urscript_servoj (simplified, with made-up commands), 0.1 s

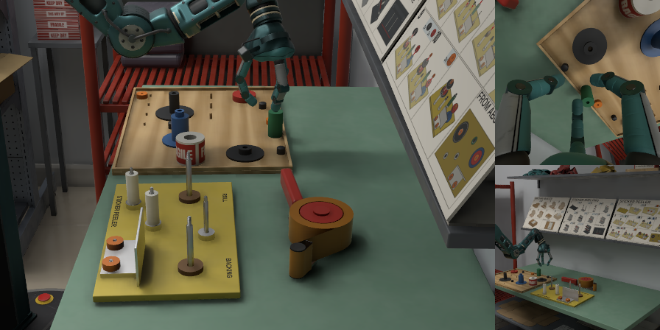R joints -28 37 83 -38 -101 -124, 553 176 123, -1 -1 -100, -74 67 0, 44, tips 0 -30 152, 26 15 152, -26 15 152. Torso joints 673. Base. Camera 1012 -1202 688, -31 84 -44, 94 35 1
servoj([-0.4904, 0.6439, 1.4436, -0.6687, -1.7686, -2.1584])
rq_move(180)
set_thumb([0.000, -0.030, 0.152])
set_index([0.026, 0.015, 0.152])
set_middle([-0.026, 0.015, 0.152])
set_torso([0.673])
set_base([0.000, 0.000, 0.0000])

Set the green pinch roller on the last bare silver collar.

servoj([-0.5852, 0.6984, 1.2860, -0.6837, -1.7378, -2.0222])
set_base([0.000, 0.000, 0.0001])
